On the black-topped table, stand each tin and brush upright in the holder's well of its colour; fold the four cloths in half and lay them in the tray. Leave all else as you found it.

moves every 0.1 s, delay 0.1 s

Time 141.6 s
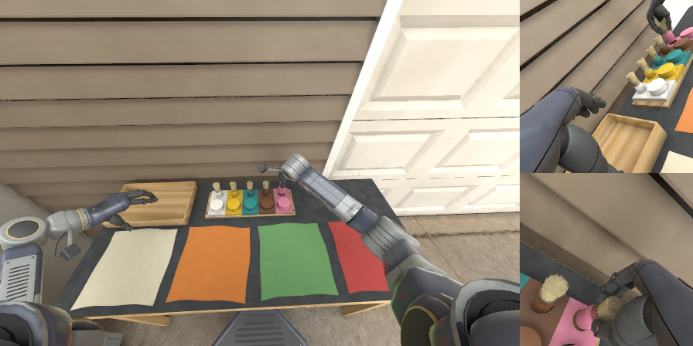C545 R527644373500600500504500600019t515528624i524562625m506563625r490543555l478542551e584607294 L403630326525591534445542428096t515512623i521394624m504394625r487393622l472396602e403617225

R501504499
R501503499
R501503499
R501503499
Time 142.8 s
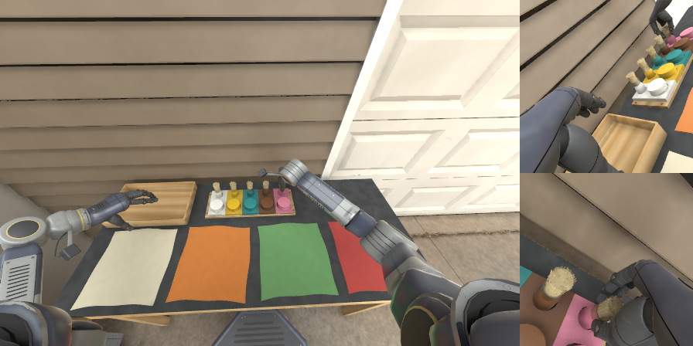C545 R528650373500600500504500600019t515528624i524562625m506563625r490543555l478542551e584610292 L403630326525591534445542428096t515512623i521394624m504394625r487393622l472396602e403617225

hold
Rt501508498i500497499m500495498
Rt500503500i500499500m500498500
Rt500499500i500501500m500501500
Rt500498500i500502500m500502500
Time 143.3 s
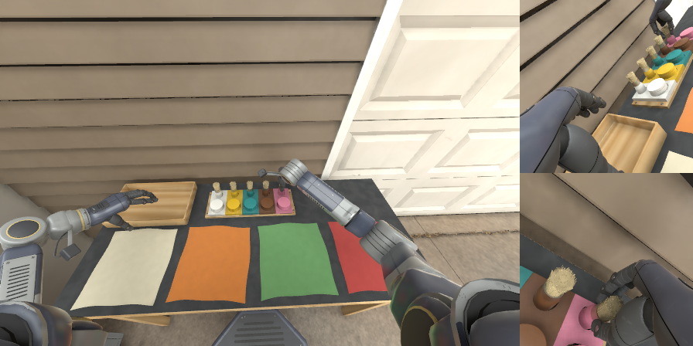C545 R527650373500600500504500600020t515527625i524562625m507563625r490543555l478542551e583610292 L403630326525591534445542428096t515512623i521394624m504394625r487393622l472396602e403617225

Rt500497500i500504500m500503500
Rt500496500i500505500m500504500
R501500499t500489500i500513500m500512500r500498504l500498504
Rt500492500m500511500r500499503l500499503
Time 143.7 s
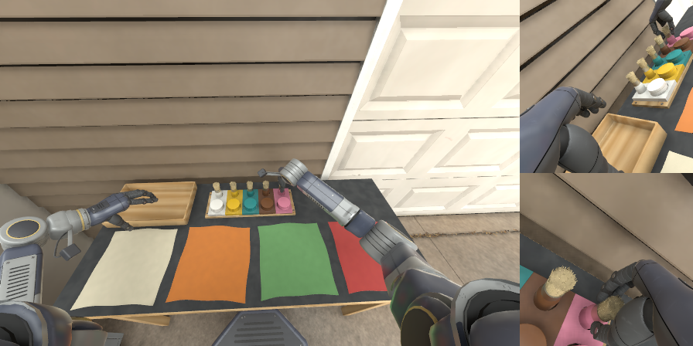C545 R527650373500600500504500600027t515524625i524566625m507566626r490543555l478542551e583610292 L403630326526591534445542428096t515512623i521394624m504394625r487393622l472396602e403617225

Rr500498507l501498506
Rr500499503
Rl500500503
Rr500500502l500500502
